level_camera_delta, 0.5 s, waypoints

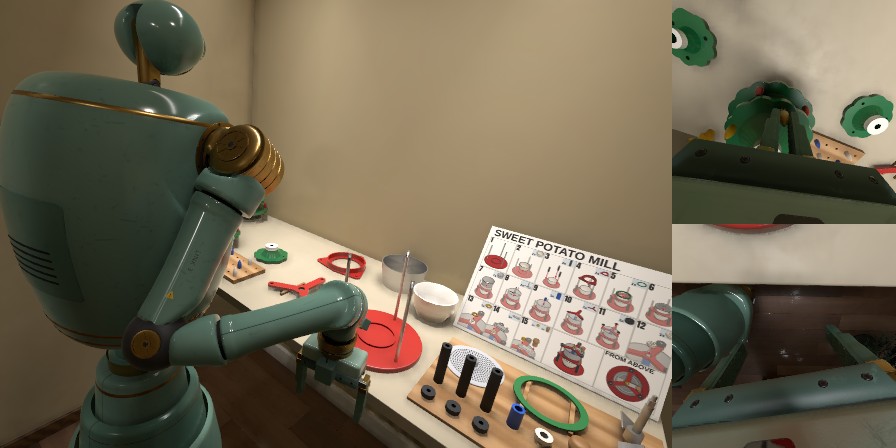R 44 509 473, 0 100 0, 91 0 -42, 110. L -364 379 1181, 0 100 0, 89 0 -45, 13. Base. Camera 508, 4 32 95, 99 -11 0

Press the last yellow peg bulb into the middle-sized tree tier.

R500500500 L500510500500500500488 B500500500
